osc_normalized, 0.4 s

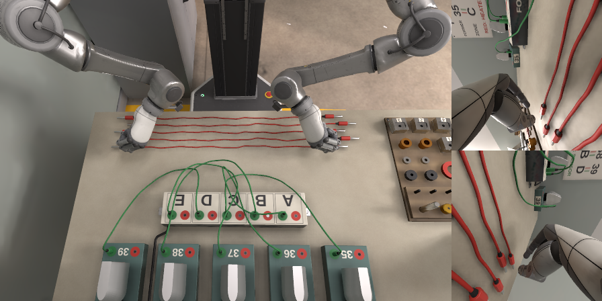R 508 -347 45, 0 -82 -57, 100 0 0, 8, tips 16 34 135, 17 68 135, 7 47 80, -11 43 71. L 511 303 46, 1 82 -57, -100 0 0, 8, tips 16 -33 134, 17 -68 135, 7 -47 80, -11 -43 72. Base. Camera 888 8 844, -40 -4 -92, -1 100 -4

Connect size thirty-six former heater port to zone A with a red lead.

[0.013, 0.001, -0.166, 0.000, 0.000, 0.000, 0.86, 0.000, 0.000, 0.000, 0.000, 0.000, 0.000, 0.000, 0.000, 0.000, 0.000, 0.000, 0.000, 0.000, 0.000, 0.000, 0.000, 0.000, 0.000, 0.85, 0.000, 0.000, 0.000, 0.000, 0.000, 0.000, 0.000, 0.000, 0.000, 0.000, 0.000, 0.000, 0.000, 0.000, 0.000]
